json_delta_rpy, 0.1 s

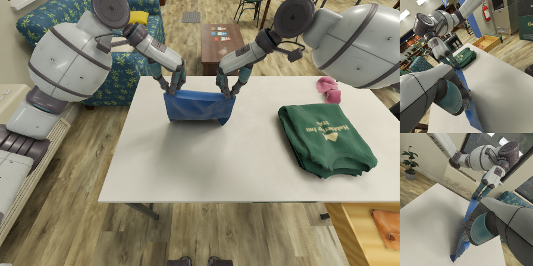R 620 -102 1055, 0 1 -100, 9 100 2, 0, tips 21 48 154, 31 62 155, 6 61 155. L 632 97 1060, 0 -2 -100, 8 100 -2, 0, tips 19 -46 153, 30 -59 154, 6 -61 154. Base. Head 0 55. Camera 190 0 1426, 57 0 -82, 0 -100 0

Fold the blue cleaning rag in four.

{"right": {"position": {"x": -4.6, "y": 0.1, "z": 9.6}, "rotation": {"roll": -0.2, "pitch": 0.3, "yaw": 0.5}}, "left": {"position": {"x": -7.5, "y": 0.1, "z": 8.4}, "rotation": {"roll": 0.3, "pitch": -0.1, "yaw": 0.6}}}
